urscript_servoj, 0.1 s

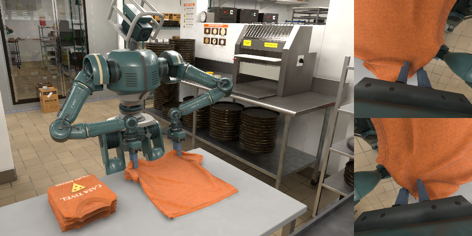R joints 30 41 -80 130 -154 92 172, 261 -122 24, 18 0 -98, 98 1 18, 21. L joints 74 35 -127 131 37 -71 24, 257 131 22, 17 0 -99, -99 -1 -17, 21. Torso joints 464. Base. Camera 1380 -637 675, -79 53 -32, 55 83 2
servoj([0.5220, 0.7183, -1.3942, 2.2710, -2.6847, 1.6100, 2.9987]) # right
rq_move(206) # right
servoj([1.2911, 0.6038, -2.2166, 2.2857, 0.6458, -1.2392, 0.4202]) # left
rq_move(206) # left
set_torso([0.464])
set_base([0.000, 0.000, 0.0000])

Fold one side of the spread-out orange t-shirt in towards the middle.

servoj([0.5225, 0.7184, -1.3936, 2.2723, -2.6838, 1.6114, 2.9989]) # right
rq_move(194) # right
servoj([1.2921, 0.6042, -2.2161, 2.2870, 0.6468, -1.2399, 0.4201]) # left
rq_move(194) # left
set_base([0.000, 0.000, -0.0001])
